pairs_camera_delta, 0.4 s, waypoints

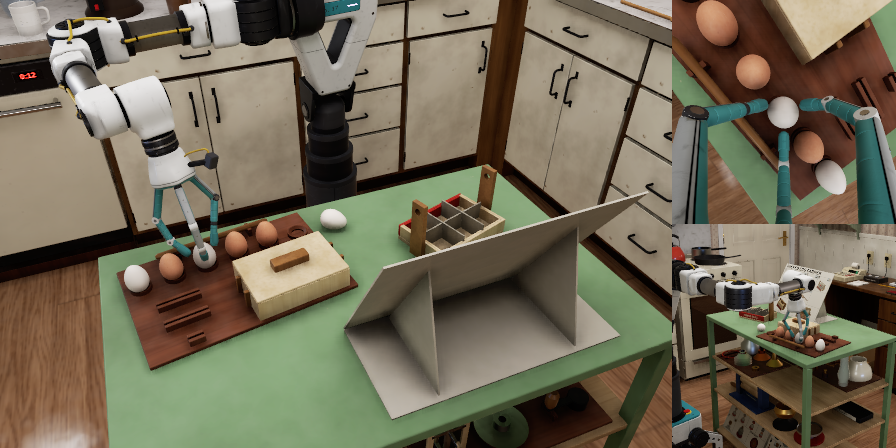R -258 48 1092, 23 87 44, -60 48 -64, 47, tips 0 -30 199, 25 15 200, -26 15 199. Base. Camera 737, -3 -80 -60

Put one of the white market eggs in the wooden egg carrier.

position x=+0 y=+0 z=+0 grip=-29 thumb thumb_x=+0 thumb_y=+13 thumb_z=+0 index index_x=-12 index_y=-7 index_z=+0 middle middle_x=+11 middle_y=-6 middle_z=+0 | base forward=+0 left=+0 turn_left=+0.0
